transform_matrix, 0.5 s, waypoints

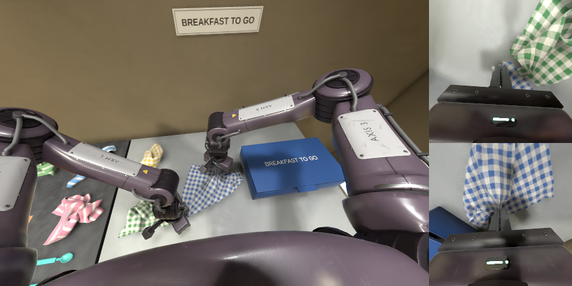R 428 -67 72, -1 0 -100, 65 76 0, 2. L 258 107 27, 0 1 -100, 86 50 0, 2. Base. Head -8 52. Camera 130 -10 669, 61 -9 -79, -14 -99 0
right matrix: -0.763 0.647 -0.005 0.428 0.647 0.763 -0.002 -0.067 0.003 -0.005 -1.000 0.072; gripper: 0.002
left matrix: -0.505 0.863 -0.003 0.258 0.863 0.505 0.010 0.107 0.010 0.002 -1.000 0.027; gripper: 0.002
base: 0.000 0.000 0.000
head: -0.139 0.906

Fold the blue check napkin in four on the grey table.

right matrix: -0.661 0.750 -0.005 0.425 0.750 0.661 0.001 -0.087 0.004 -0.003 -1.000 0.122; gripper: 0.000
left matrix: -0.457 0.889 0.031 0.278 0.886 0.458 -0.070 0.105 -0.076 -0.005 -0.997 0.077; gripper: 0.004
